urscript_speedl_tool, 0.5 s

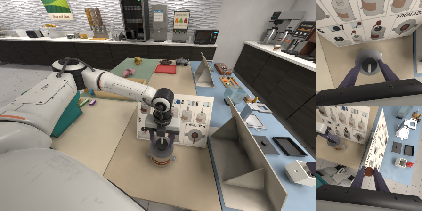R 345 235 81, 0 95 30, 100 0 0, 32. L 17 460 267, 0 100 0, 99 0 -17, 70. Base. Head 30 40. Camera 594, 0 64 77, 100 0 0

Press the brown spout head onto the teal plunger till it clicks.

speedl(in_tool([0.000, 0.000, 0.000, 0.00, 0.00, 0.00]), a=5) # right
rq_move(210) # right
speedl(in_tool([0.000, 0.000, 0.000, -0.01, 0.00, -2.07]), a=5) # left
rq_move(115) # left
set_base([0.000, 0.000, 0.000])
set_head([0.00, 0.00])
